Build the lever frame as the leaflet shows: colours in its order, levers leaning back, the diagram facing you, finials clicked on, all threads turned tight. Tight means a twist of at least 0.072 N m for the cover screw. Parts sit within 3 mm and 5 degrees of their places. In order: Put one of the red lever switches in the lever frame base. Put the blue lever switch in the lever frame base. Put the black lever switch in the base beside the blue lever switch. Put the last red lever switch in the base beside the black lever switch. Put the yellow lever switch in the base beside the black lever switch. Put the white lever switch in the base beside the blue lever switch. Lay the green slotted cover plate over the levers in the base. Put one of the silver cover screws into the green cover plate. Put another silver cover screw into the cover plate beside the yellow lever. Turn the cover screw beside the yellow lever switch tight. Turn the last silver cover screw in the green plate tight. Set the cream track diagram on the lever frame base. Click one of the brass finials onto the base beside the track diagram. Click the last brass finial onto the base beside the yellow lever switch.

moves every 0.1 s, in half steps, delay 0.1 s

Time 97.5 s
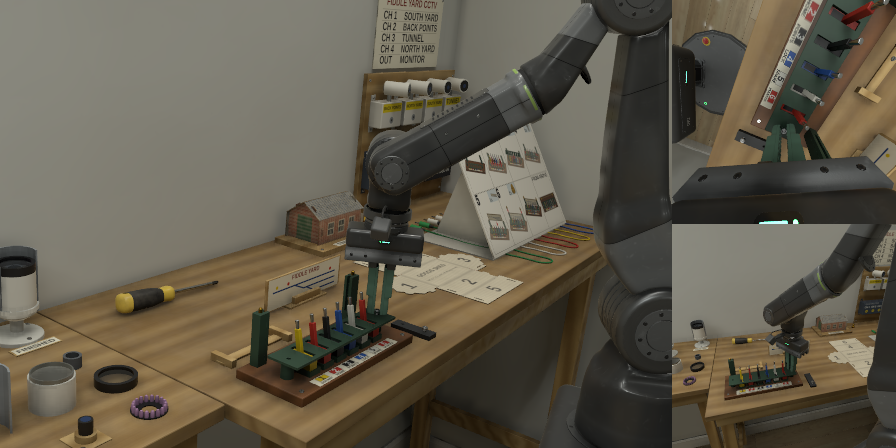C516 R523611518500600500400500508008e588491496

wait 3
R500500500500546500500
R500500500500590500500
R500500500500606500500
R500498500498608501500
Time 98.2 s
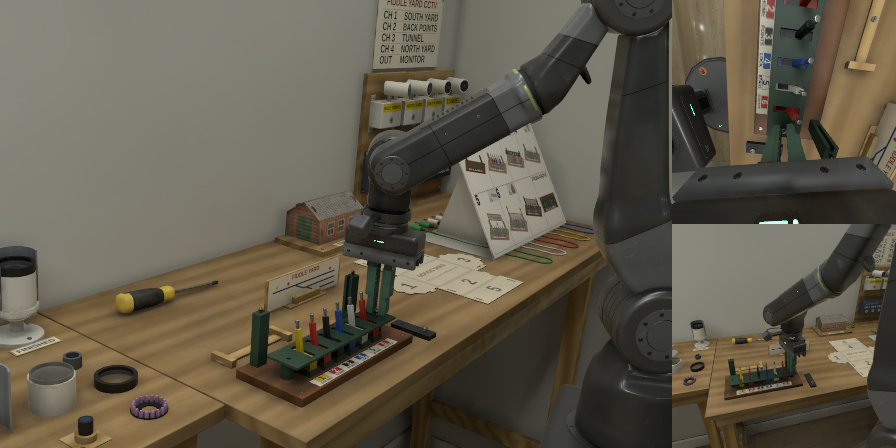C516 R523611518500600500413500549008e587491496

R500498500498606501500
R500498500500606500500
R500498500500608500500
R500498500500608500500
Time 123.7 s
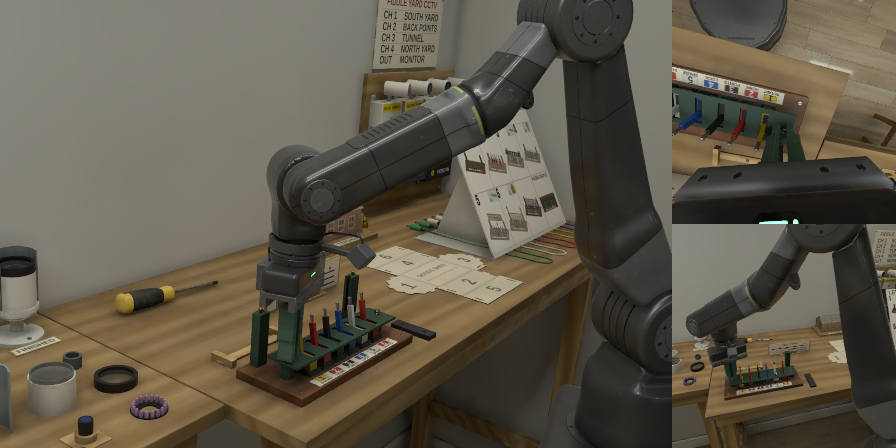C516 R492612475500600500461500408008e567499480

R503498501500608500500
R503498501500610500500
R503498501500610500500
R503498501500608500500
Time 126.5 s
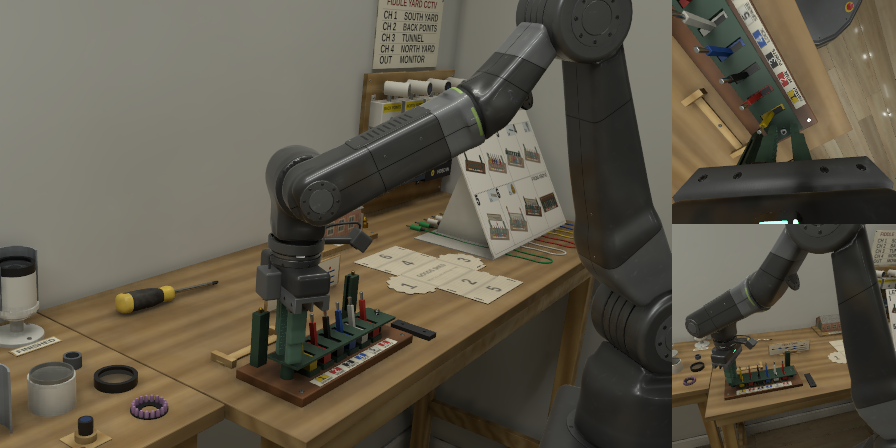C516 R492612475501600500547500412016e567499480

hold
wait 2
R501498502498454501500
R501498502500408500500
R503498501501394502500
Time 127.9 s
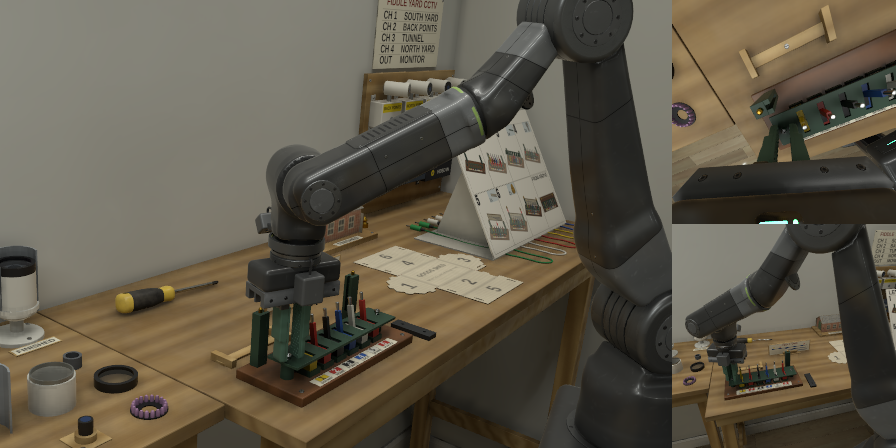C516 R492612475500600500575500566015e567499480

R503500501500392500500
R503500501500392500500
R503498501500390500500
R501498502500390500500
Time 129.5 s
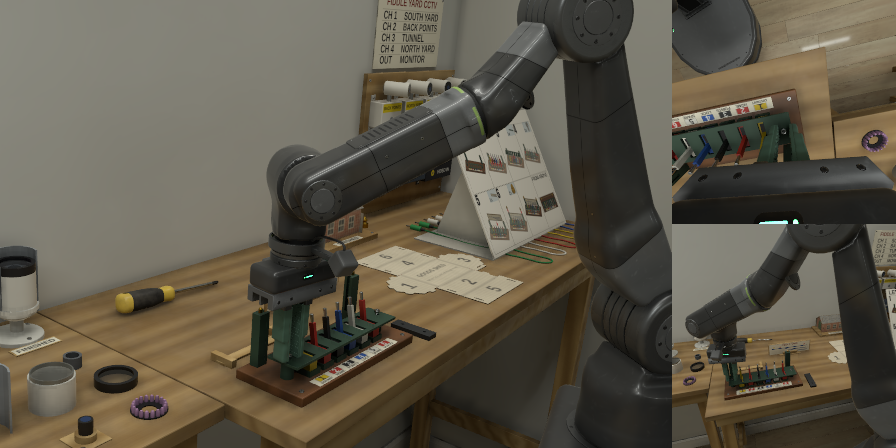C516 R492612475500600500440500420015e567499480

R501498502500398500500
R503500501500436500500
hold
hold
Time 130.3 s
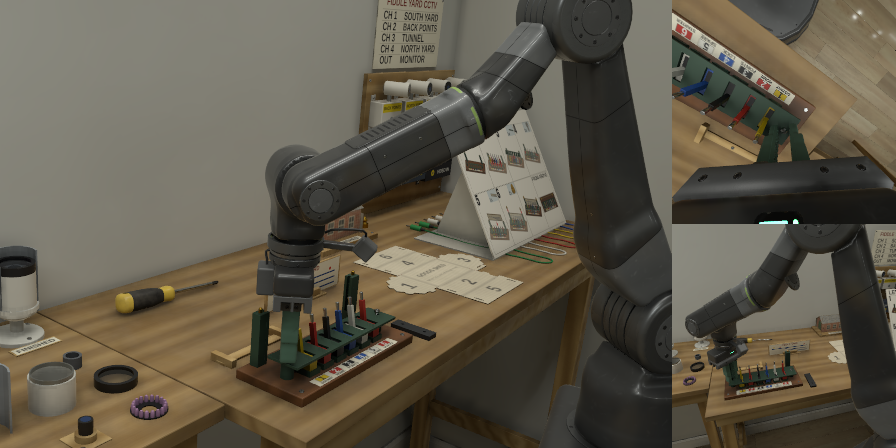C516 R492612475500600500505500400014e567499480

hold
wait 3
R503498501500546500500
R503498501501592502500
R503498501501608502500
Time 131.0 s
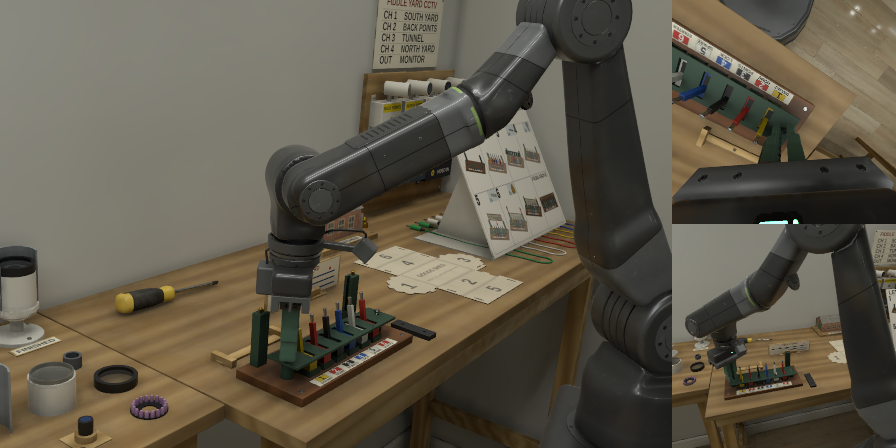C516 R492612475500600500491500400008e567499480

R503498501498610501500
R503498501498610501500
R503498501500608500500
R503498501500608500500
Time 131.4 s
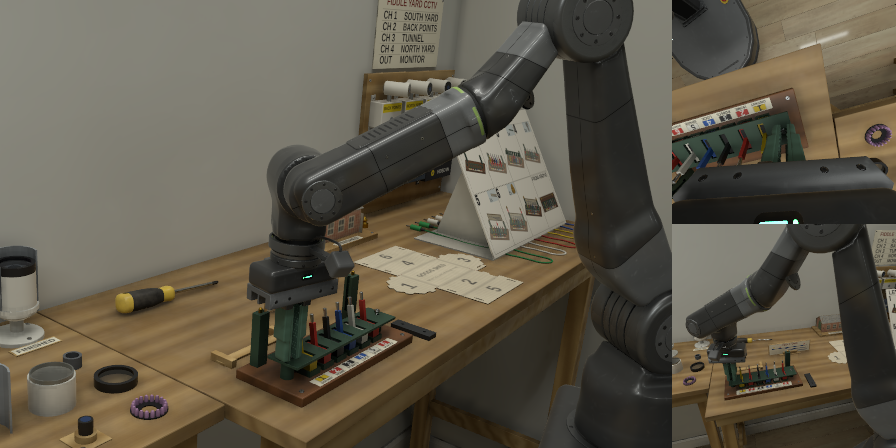C516 R492612475500600500420500440008e567499480

R503498501500610500500
R503498501500610500500
R503498501498608501500
R503498501498608501500
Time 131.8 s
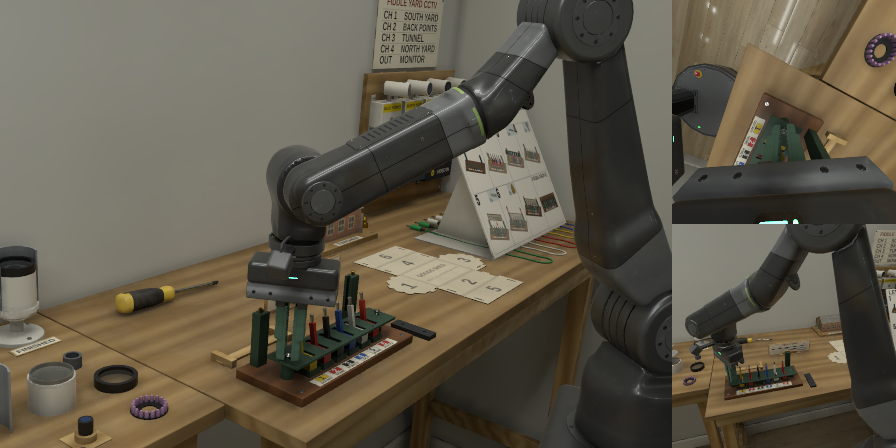C516 R492612475500600501402500518008e567499480

R503498501500610500500
R503498501500610500500
R503498501500610500500
R503498501498608501500
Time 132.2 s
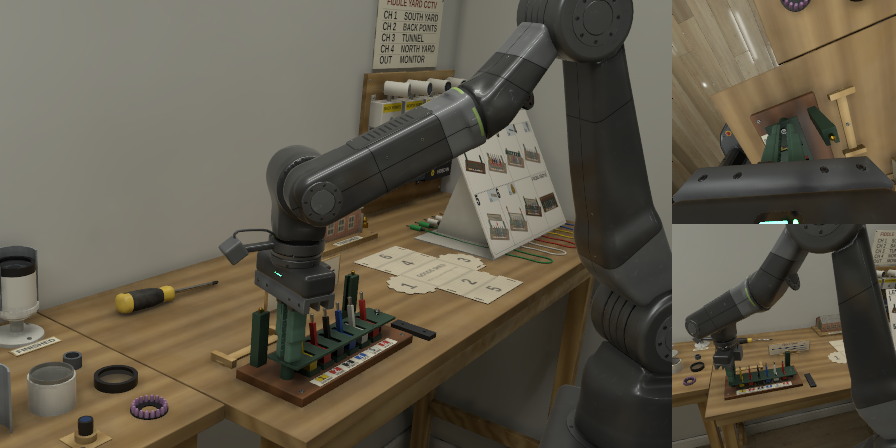C516 R492612475500600501447499585008e567499480

R503498501498608501500
R503498501500610500500
R503498501499610498500
R503498501498610501500
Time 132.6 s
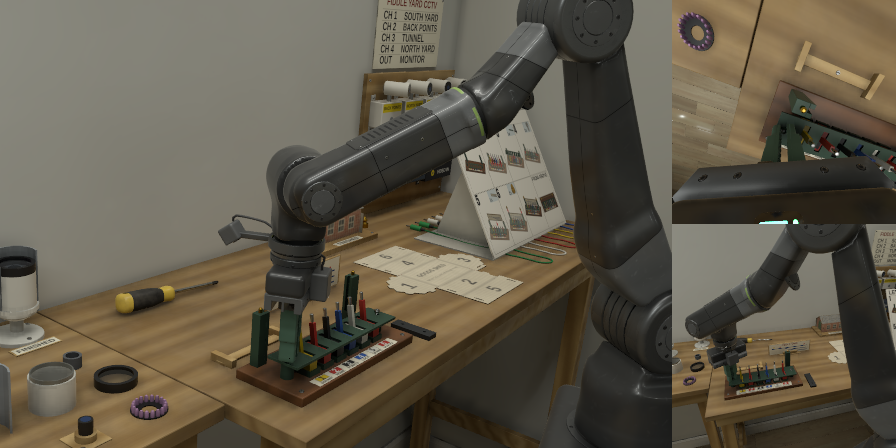C516 R492612475500600501528499596008e567499480

R503498501498610501500
R503498501500608500500
R503498501500608500500
R503498501500610500500
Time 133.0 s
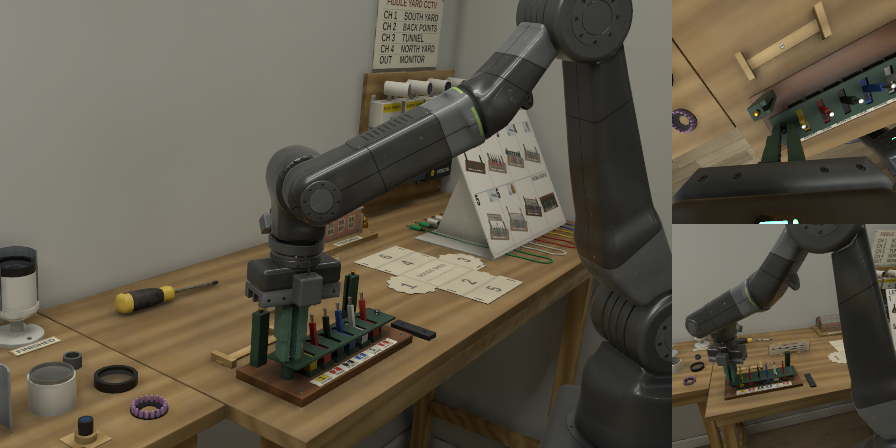C516 R492612475500600500590500544008e567499480

R503498501498610501500
R503498501498608501500
R503498501500608500500
R503498501500610500500
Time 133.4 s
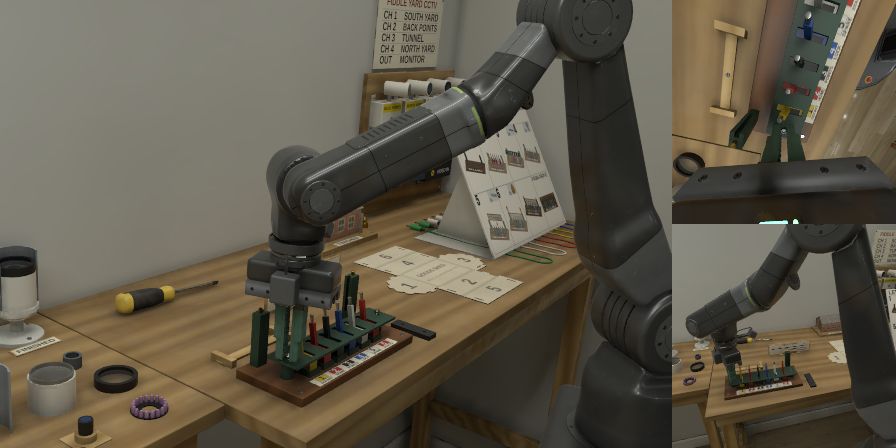C516 R492612475500600500593500463008e567499480

R503498501500602500510
R503498501500562500507
R503498501500522500500
hold
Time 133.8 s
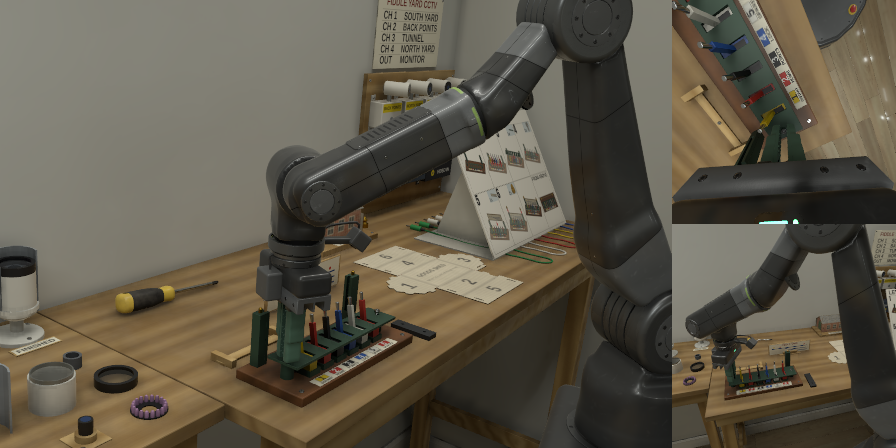C516 R492612475500600500549500413017e567499480

hold
hold
hold
hold
R503498501500454500500
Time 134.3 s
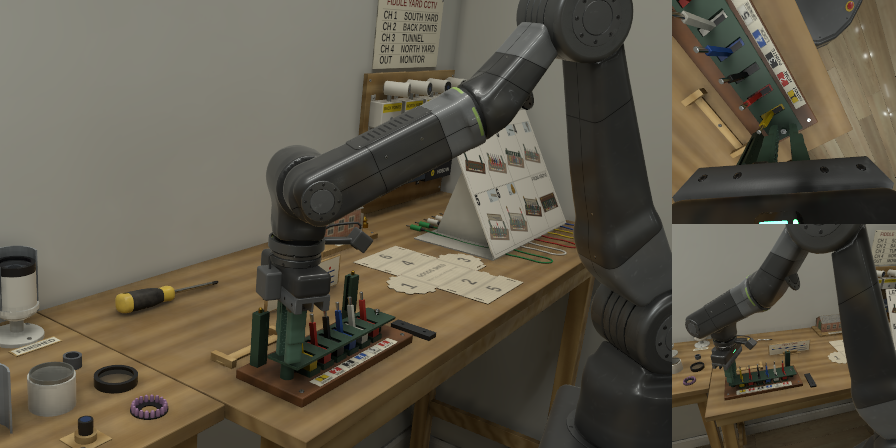C516 R492612475500600500547500412015e567499480

R503498501500408500500
R503498501500392500500
R501498502500390500500
R501498502500390500500
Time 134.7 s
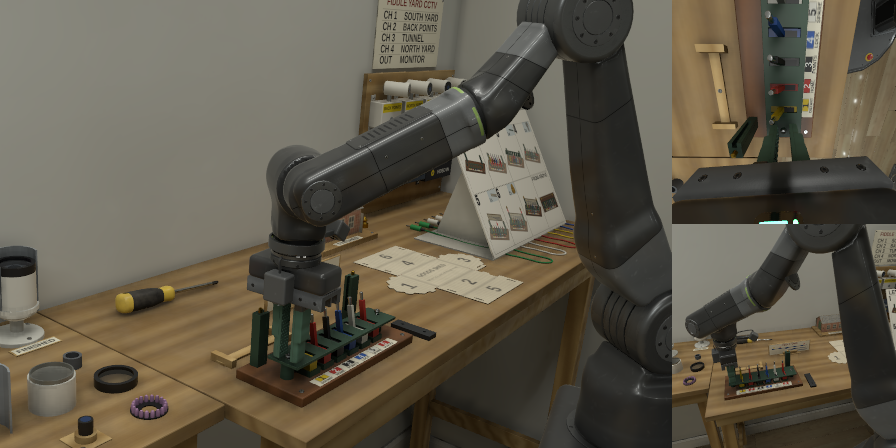C516 R492612475500600500591500459015e567499480

R503498501500392500500
R503498501500392500500
R503498501500390500500
R501500502500390500500
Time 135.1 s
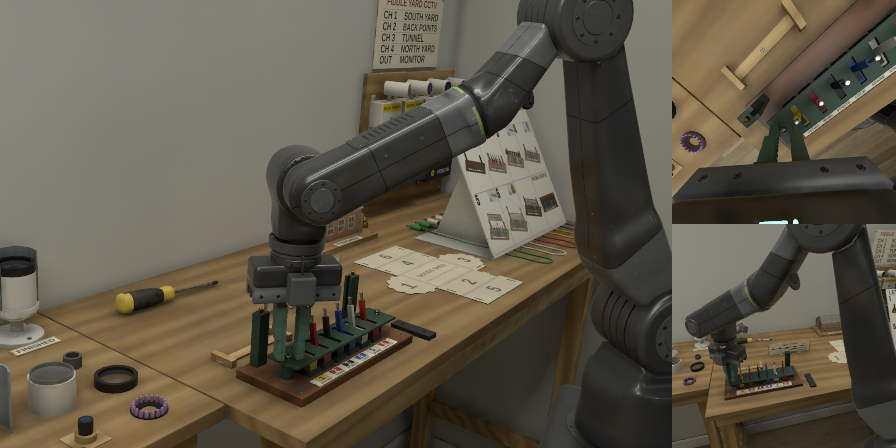C516 R492612475500600500592500540015e567499480

R501500502500390500500
R503498501500390500500
R503498501500392500500
R503498501500392500500
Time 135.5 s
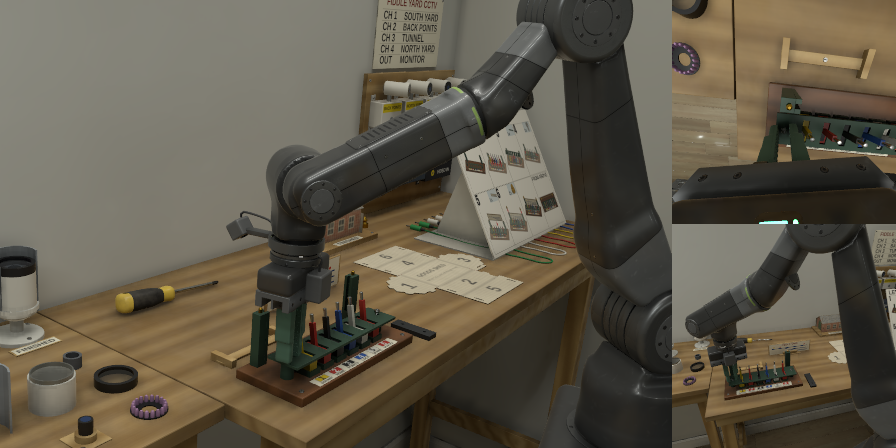C516 R492612475500600500531500595015e567499480

R501498502500390500500
R501498502500390500500
R503500501500392500500
R503500501501392502500
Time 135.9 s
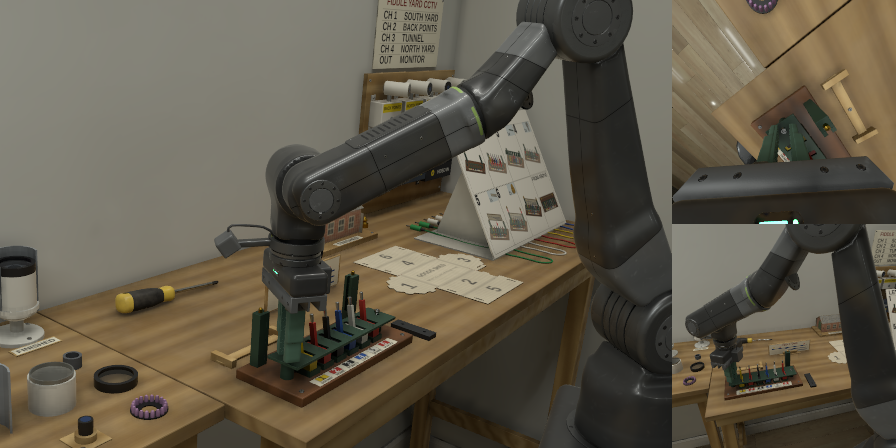C516 R492612475500600500451500587015e567499480

R503498501501390502500
R503498501500390500500
R501498502500392500500
R501498502500392500500
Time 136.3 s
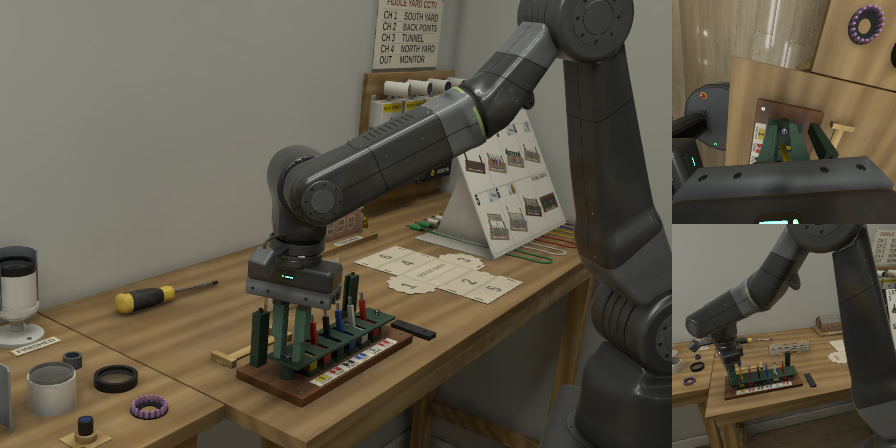C516 R492612475500600500402500522015e567499480

R503498501501390502500
R503498501501390502500
R503498501500390500500
R501498502500392500500
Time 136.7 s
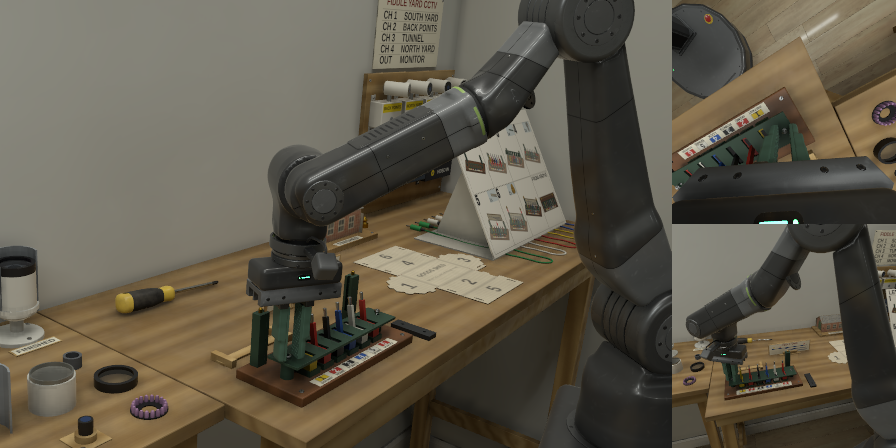C516 R492612475500600500418500443015e567499480

R501500502500392500500
R503498501500390500500
R503498501501398502500
R502498499501438502500
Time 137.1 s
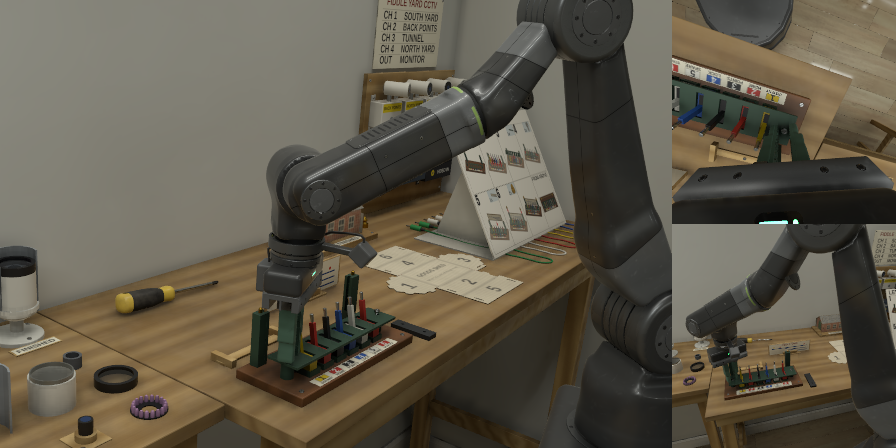C516 R492612475500600500487500401015e567499480

R502500499500478500500
R501500502
R502498504500500500485
hold
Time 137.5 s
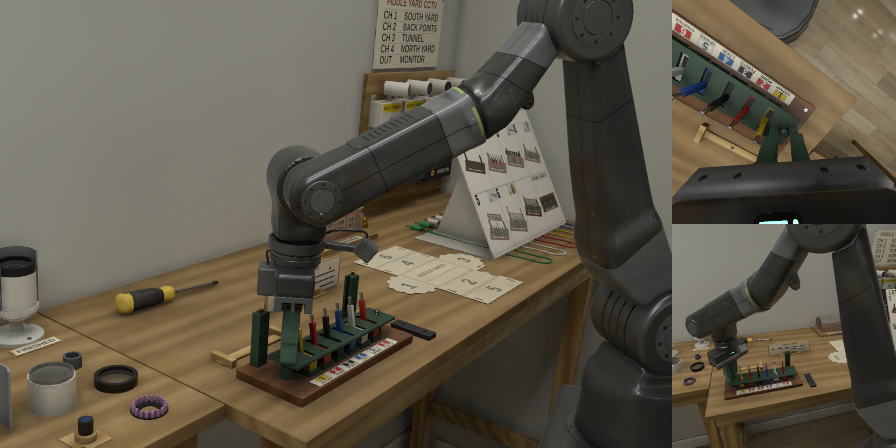C516 R492612475500600500506500400015e567499480

hold
hold
hold
hold
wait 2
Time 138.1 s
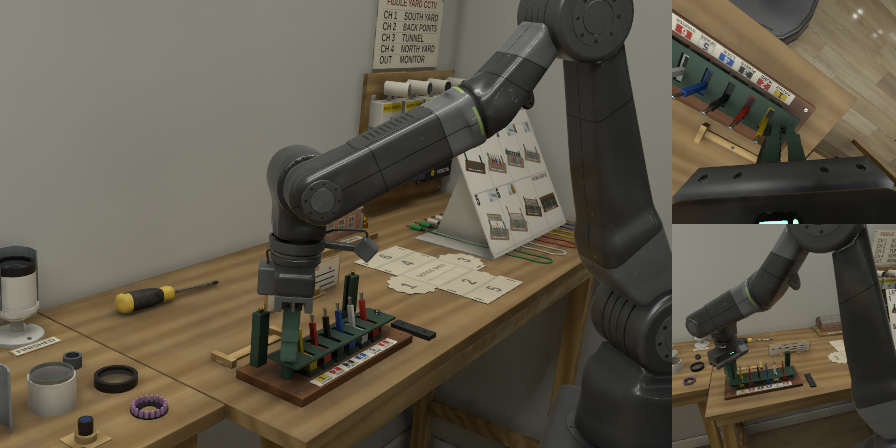C516 R492612475500600500505500400008e567499480

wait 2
R503498501500546500500
R503498501500594500500
R503498501500608500500
R501498502500608500500
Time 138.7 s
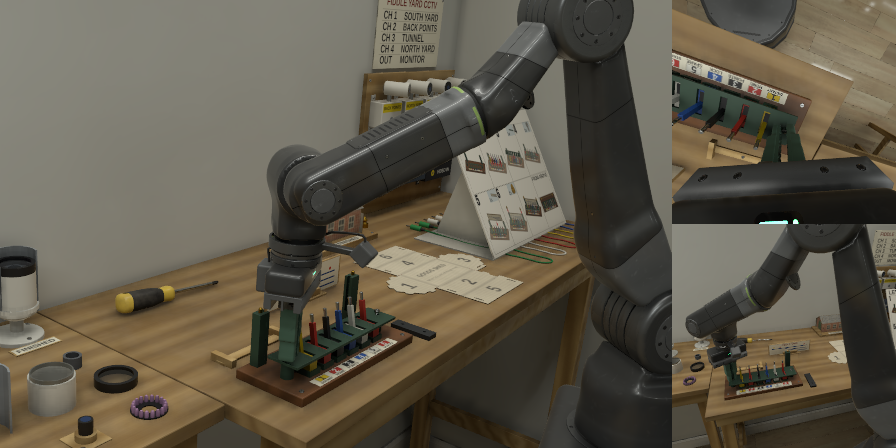C516 R492612475500600500471500404007e567499480

R501498502500610500500
R501498502498610501500
R501498502498608501500
R503498501500608500500
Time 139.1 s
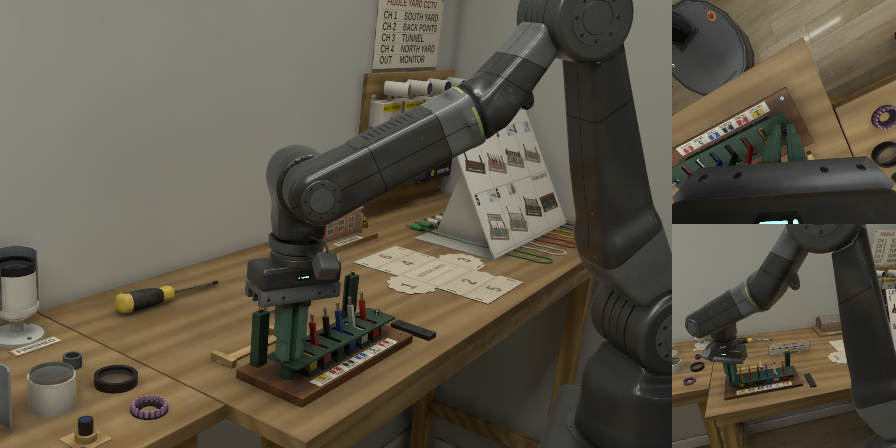C516 R492612475500600500410500457007e567499480

R503498501500610500500
R503498501500610500500
R503498501500610500500
R503498501500608500500
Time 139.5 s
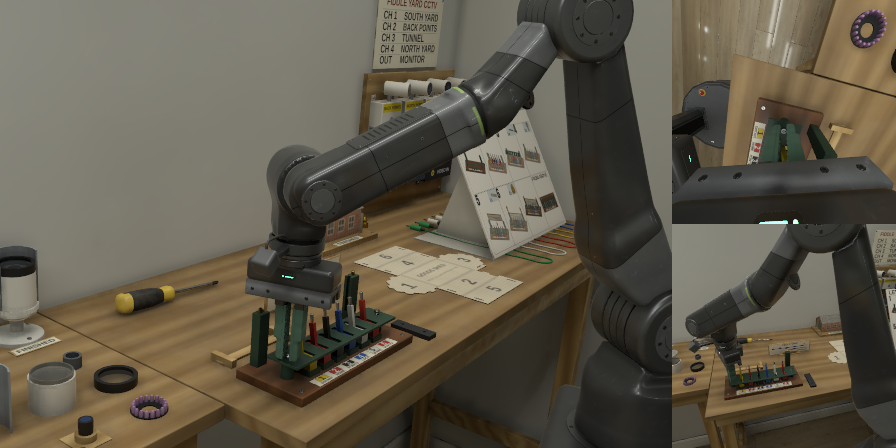C516 R492612475500600500408500538007e567499480

R503498501500608500500
R503498501498610501500
R503498501498610501500
R503498501500610500500
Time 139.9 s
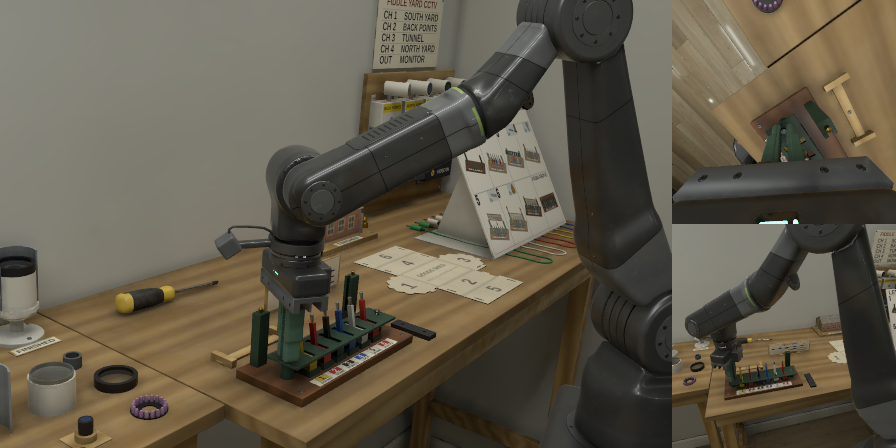C516 R492612475500600500466500594007e567499480

R503498501499608498500
R503498501498608501500
R503498501498610501500
R503498501500610500500
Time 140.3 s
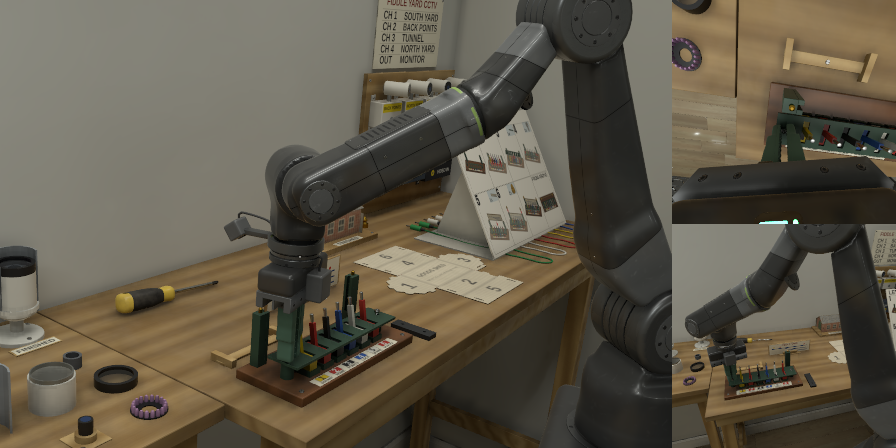C516 R492612475500600500547500588007e567499480

R503498501500610500500
R503498501498608501500
R503498501498608501500
R503498501500610500500
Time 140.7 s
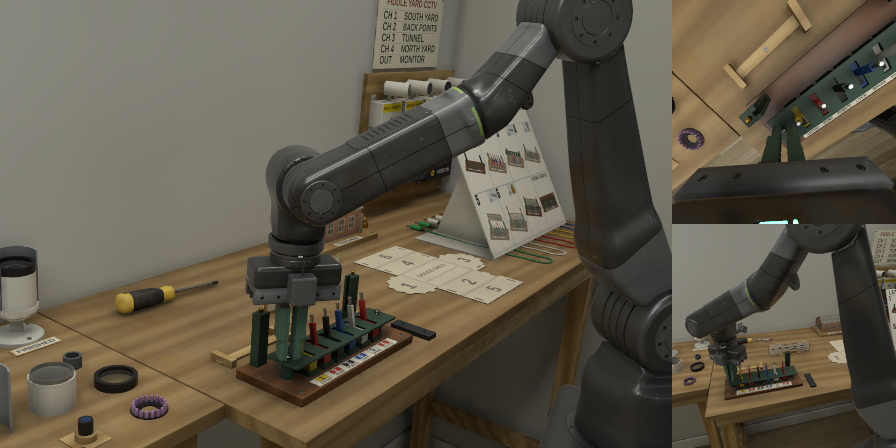C516 R492612475500600500597500525007e567499480

R503498501500610500500
R503498501500610500500
R503498501498608501500
R503498501498600501510
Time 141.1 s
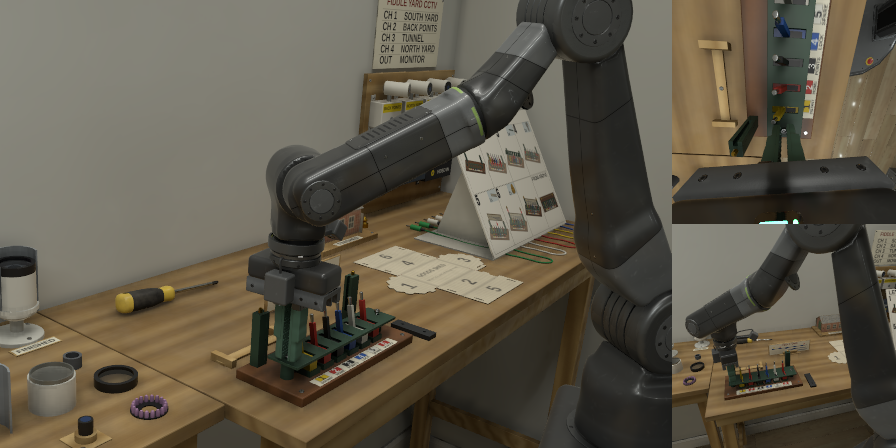C516 R492612475500600500583500444007e567499480

R503498501500564500508
hold
hold
R503498501500500500500
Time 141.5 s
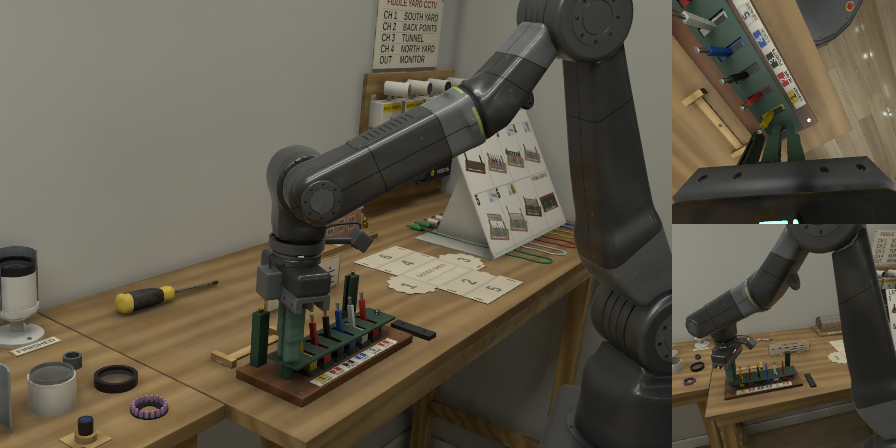C516 R492612475500600500547500412007e567499480

hold
hold
hold
R501498502500454500500
R501498502500406500500
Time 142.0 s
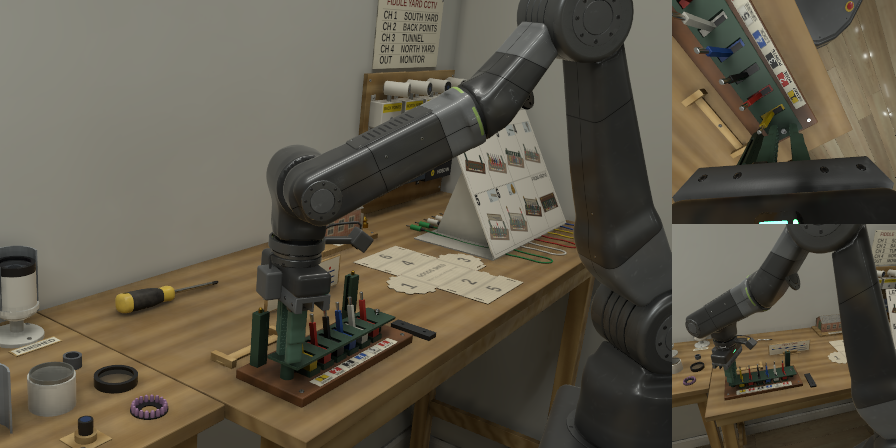C516 R492612475500600500551500414015e567499480

R503498501500392500500
R503498501500392500500
R503498501500390500500
R501500502500390500500
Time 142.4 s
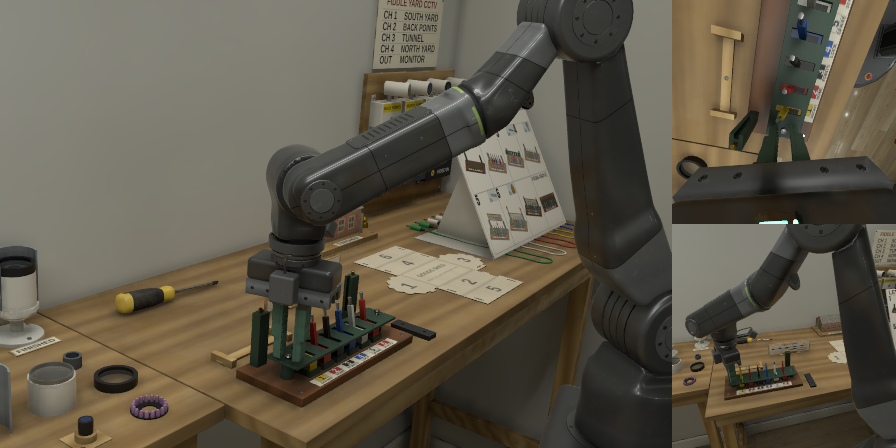C516 R492612475500600500598500479015e567499480

R501500502500392500500
R503498501500392500500
R503498501500390500500
R503498501500390500500
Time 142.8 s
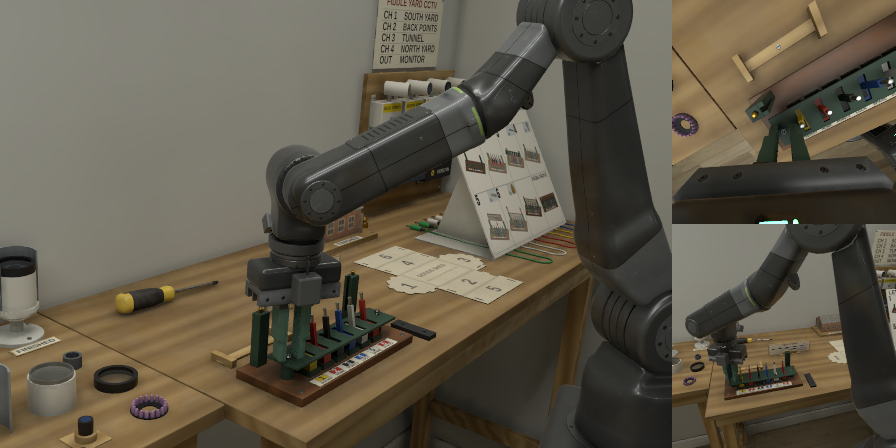C516 R492612475500600500581500558015e567499480

R500498500500390500500
R501498502500392500500
R503500501500392500500
R503500501500390500500
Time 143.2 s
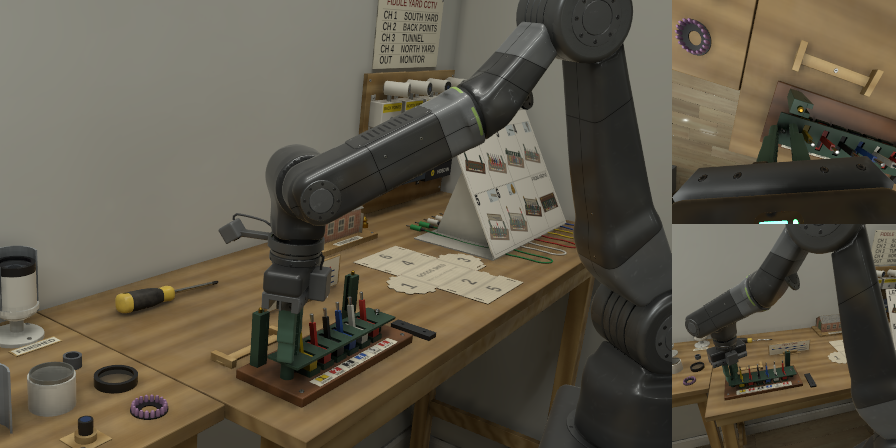C516 R492612475500600500512500599015e567499480

R503498501500390500500
R503498501500392500500
R501498502500392500500
R501498502501390502500
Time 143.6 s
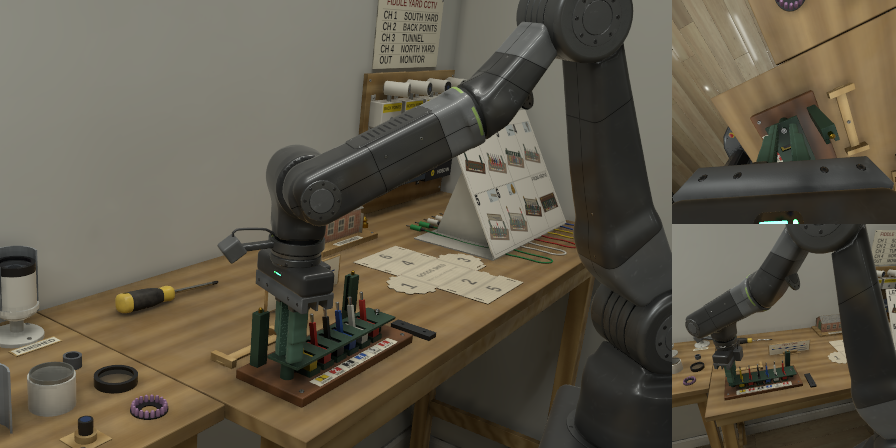C516 R492612475500600500434500575015e567499480

R503498501501390502500
R503498501500390500500
R503498501500390500500
R501500502500392500500
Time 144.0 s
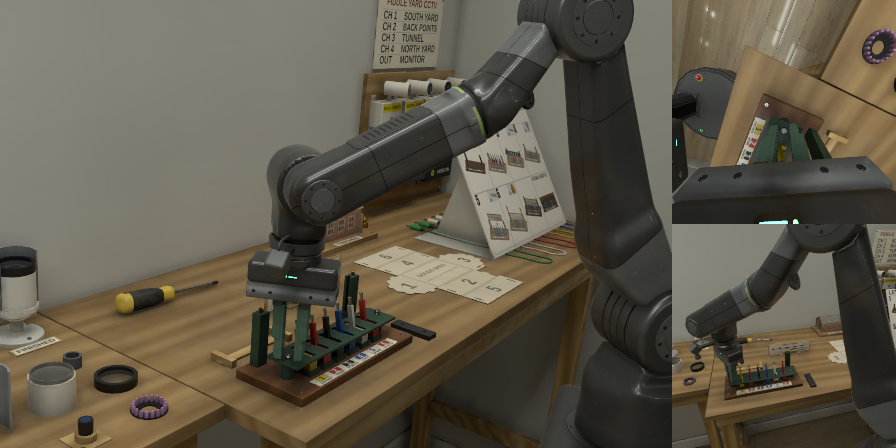C516 R492612475500600500400500501015e567499480

R503498501500392500500
R503498501500390500500
R503498501501390502500
R501500502501392502500
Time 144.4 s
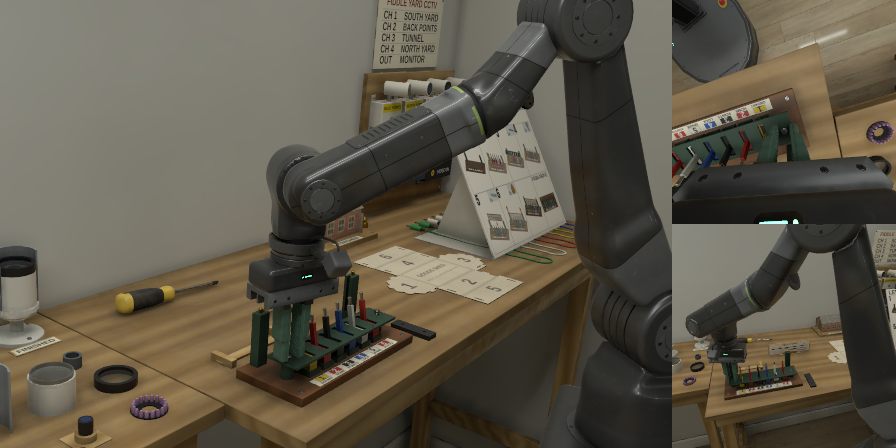C516 R492612475500600500432500427015e567499480

R500498500500392500500
R502498499500398500500
R503498501500436500500
hold
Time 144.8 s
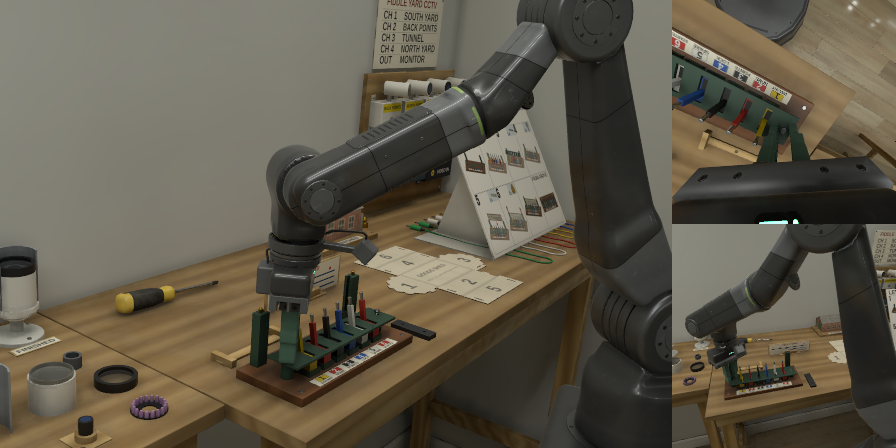C516 R492612475500600500501500400015e567499480

hold
R503500501500500500485
hold
hold
hold
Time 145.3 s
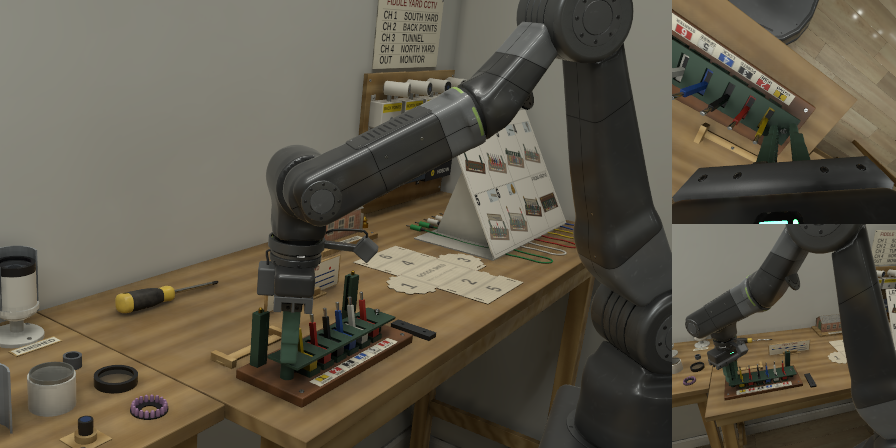C516 R492612475500600500505500400008e567499480

hold
hold
R501498502498544501500
R501498502498588501500
R501498502500604500500
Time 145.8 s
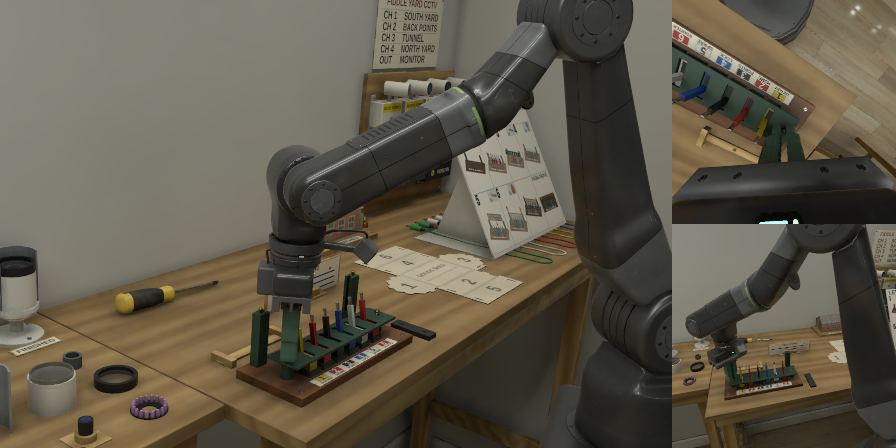C516 R492612475500600500492500400007e567499480

R501498502500604500500
R501498502500604500500
R501498502500604500500
R501498502500604500500
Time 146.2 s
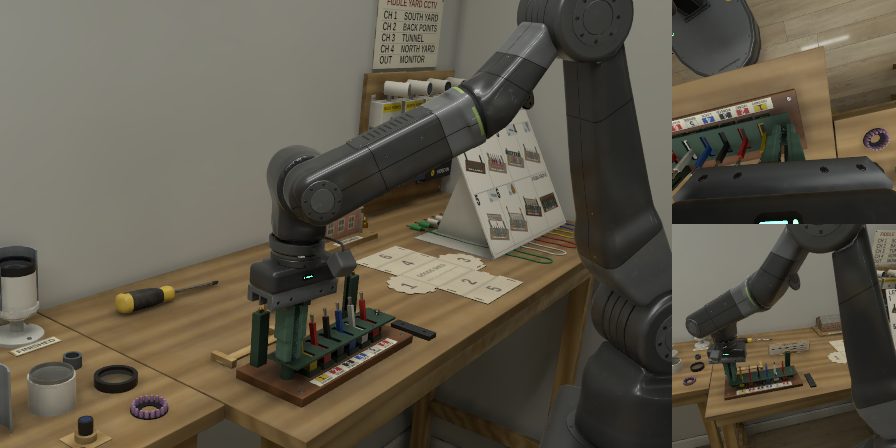C516 R492612475500600500423500436007e567499480

R501498502500604500500
R501498502500604500500
R503498501500604500500
R503498501500604500500
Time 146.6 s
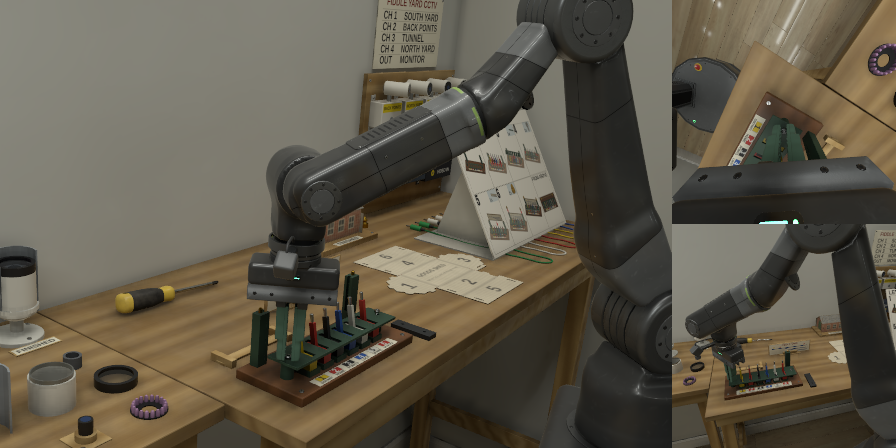C516 R492612475500600500400500510007e567499480

R503498501500604500500
R503498501500604500500
R503498501500604500500
R503498501500604500500
